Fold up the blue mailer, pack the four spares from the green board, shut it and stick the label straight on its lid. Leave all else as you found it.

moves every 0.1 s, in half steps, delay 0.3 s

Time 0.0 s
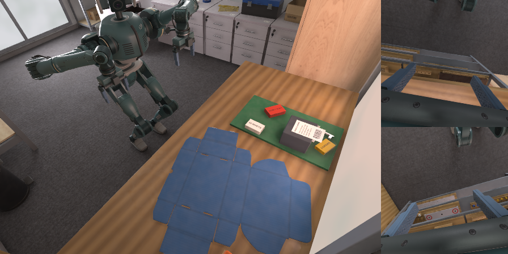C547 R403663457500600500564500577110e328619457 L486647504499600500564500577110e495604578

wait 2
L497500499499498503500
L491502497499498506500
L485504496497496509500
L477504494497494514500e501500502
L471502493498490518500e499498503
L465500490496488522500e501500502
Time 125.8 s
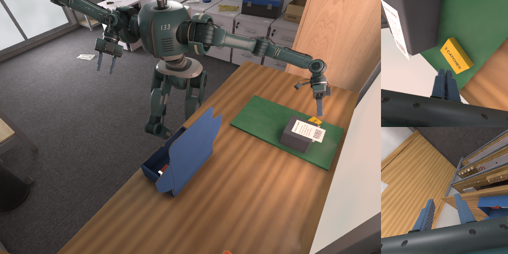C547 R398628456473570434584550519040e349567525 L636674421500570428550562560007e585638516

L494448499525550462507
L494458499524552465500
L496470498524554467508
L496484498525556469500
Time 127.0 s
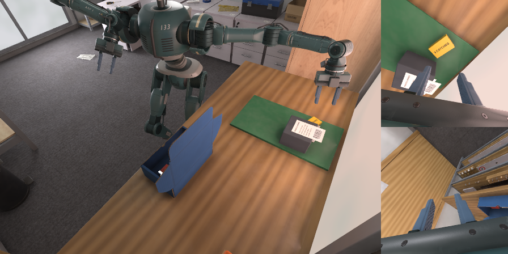C547 R398628456473570434584550519040e349567525 L633658421500597475593491466053e589615495

L497552499523560495500
L497532499515538497500
hold
hold
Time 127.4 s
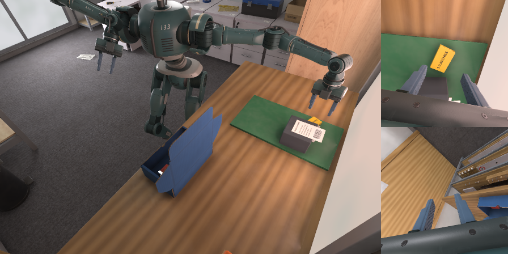C547 R398628456473570434584550519040e349567525 L632669421499600494566496425068e588614485

hold
L500524500
L498548501
L498558501
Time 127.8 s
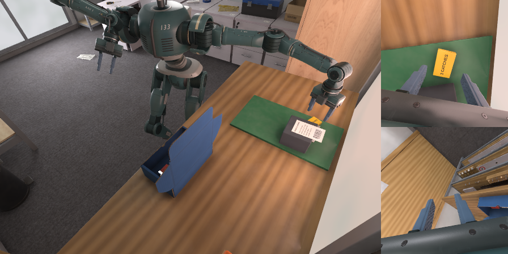C547 R398628456473570434584550519040e349567525 L632673421500600500553500415068e586614481

L497552499
L500542500
L500530500
L500516500
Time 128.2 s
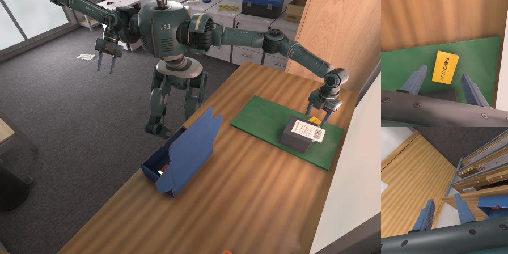C547 R398628456473570434584550519040e349567525 L632681421500600500553500415068e586615480

hold
hold
L500500500500500500497
hold
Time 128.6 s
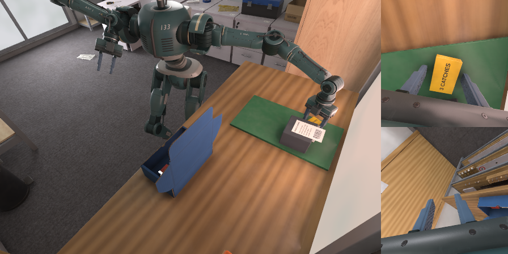C547 R398628456473570434584550519040e349567525 L632688421500600500553500415068e586615478

L500500500500500500497
hold
L500500500500500500497
hold
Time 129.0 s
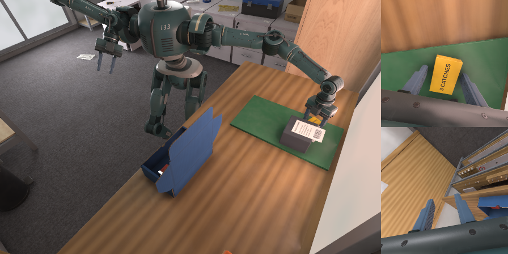C547 R398628456473570434584550519040e349567525 L632688421500600500553500415065e586615478

L500500500500500500497
hold
L500500500500500500497
hold
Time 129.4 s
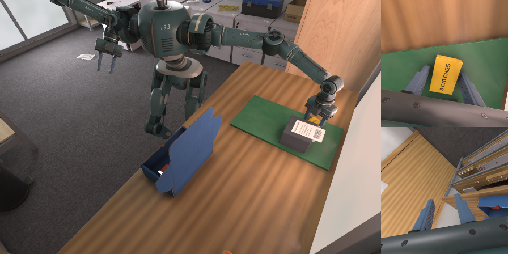C547 R398628456473570434584550519040e349567525 L632688421500600500553500415059e586615478

L500500500500500500497
hold
L500500500500500500497
hold
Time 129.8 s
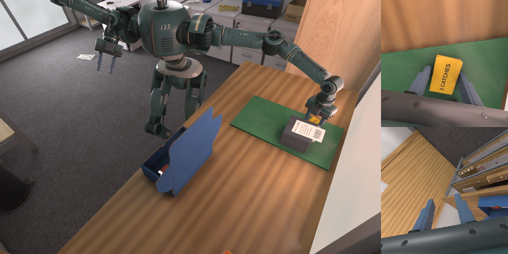C547 R398628456473570434584550519040e349567525 L632688421500600500553500415053e586615478

L500500500500500500497
hold
L500500500500500500497
hold
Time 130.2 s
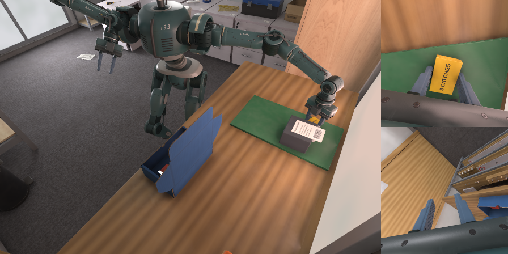C547 R398628456473570434584550519040e349567525 L632688421500600500553500415047e586615478

L500500500500500500497
hold
L500500500500500500497
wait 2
L500460500
L500422500
L501406502
L498410501500498500500
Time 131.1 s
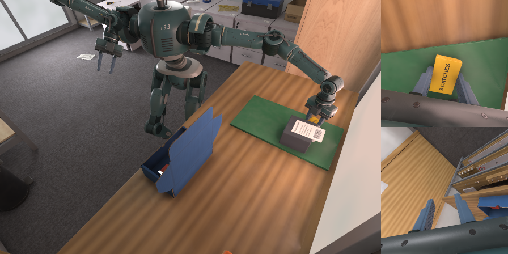C547 R398628456473570434584550519040e349567525 L632688421500600500553500415044e586615478

L486418500500494500500
L472430502500488500500e507500524
L445454503500476500500e511506538
L418476504500464500500e510508548
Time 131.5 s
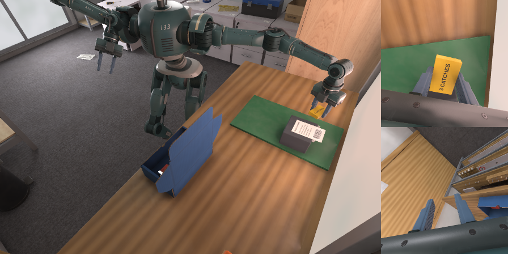C547 R398628456473570434584550519040e349567525 L631668421500600500554500416044e587614482

Re498502501 L398490505501456502500e509508549
L388498505499452503500e505510540
L385502504499452503500
L384504505499452503500
